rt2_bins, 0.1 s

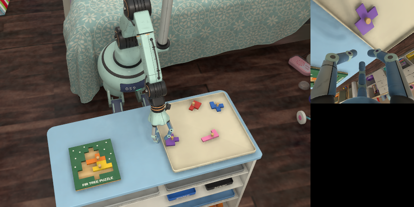R 500 21 91, 33 0 -94, 91 25 32, 31, tips 0 -23 146, 20 12 146, -21 12 146. Base. Camera 1436 -276 1453, -63 18 -75, 27 96 1

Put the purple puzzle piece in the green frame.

0 122 140 123 125 143 139 199 128 128 128 128 128 128 128 128 128 128 128 128
